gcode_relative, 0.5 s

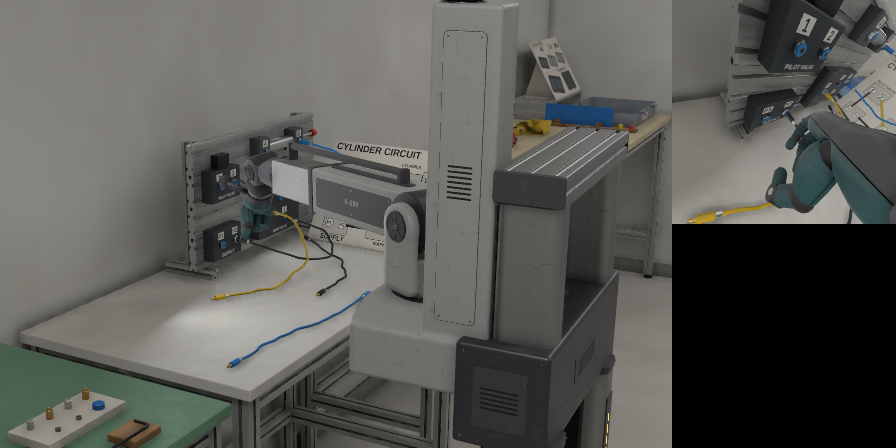R 692 -366 120, 14 16 -98, 49 -87 -8, 13, tips 17 26 104, 18 71 105, 6 36 86, -9 31 78, -18 32 70. Base. Camera -570 1583 809, 44 -86 -27, -89 -46 0

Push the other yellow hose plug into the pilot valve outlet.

G91 G1 X-13.6 Y51.2 Z-52.7 A-1.4 B-2.8 C17.5 S11.8
M100 (thumb) 0.5 1.0 -0.5
